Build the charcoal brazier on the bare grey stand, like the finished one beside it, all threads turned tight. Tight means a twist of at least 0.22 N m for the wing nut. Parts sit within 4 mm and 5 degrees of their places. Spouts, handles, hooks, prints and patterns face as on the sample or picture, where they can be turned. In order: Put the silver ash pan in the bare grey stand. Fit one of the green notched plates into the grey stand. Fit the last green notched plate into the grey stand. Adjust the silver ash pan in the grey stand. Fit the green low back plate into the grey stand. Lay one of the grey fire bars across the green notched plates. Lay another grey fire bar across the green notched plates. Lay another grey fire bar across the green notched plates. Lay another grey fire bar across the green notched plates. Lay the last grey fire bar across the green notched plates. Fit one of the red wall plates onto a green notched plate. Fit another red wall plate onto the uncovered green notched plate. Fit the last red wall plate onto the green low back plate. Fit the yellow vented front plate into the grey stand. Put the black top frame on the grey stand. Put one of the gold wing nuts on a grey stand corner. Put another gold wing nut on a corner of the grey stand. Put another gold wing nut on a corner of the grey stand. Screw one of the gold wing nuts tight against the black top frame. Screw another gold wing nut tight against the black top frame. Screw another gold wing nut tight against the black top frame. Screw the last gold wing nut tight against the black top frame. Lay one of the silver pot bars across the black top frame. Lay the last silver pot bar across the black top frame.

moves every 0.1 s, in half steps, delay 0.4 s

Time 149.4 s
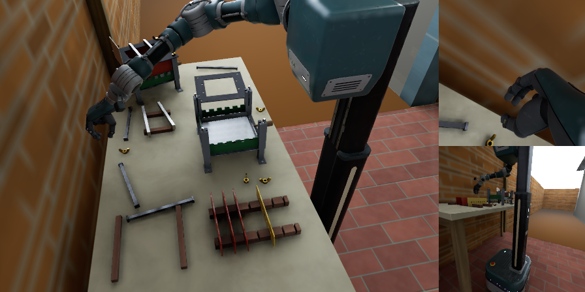C543 R396668442491600498402491485021t515529624i524565625m506565625r490541566l478539559e480598503

R511500491500492500500
R520504480500484500500
R530508470500474500500
R535510463500468498500
R539512461500466498500
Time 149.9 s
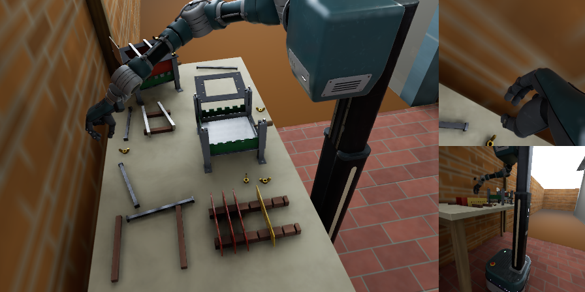C543 R395668442491600498402491485021t515529624i524565625m506565625r490541566l478539559e480598503

R540512457500464498500
R539512459502462498500
R539510459502462498500
R539510459500464500500e491488491
R540512457500464500500
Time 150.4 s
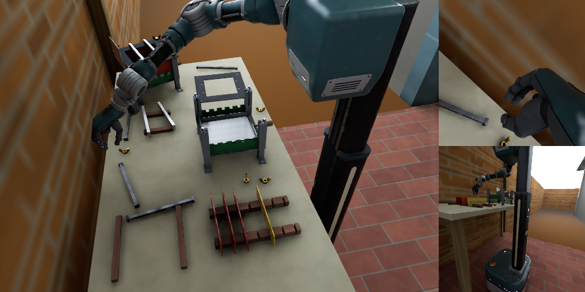C543 R402670434493600497408492462021t515529624i524565625m506565625r490541566l478539559e481598504

R542512457500464498500
R542512457500464498500
R539510459502464498500
R541512459502462498500
R542512457502462500500
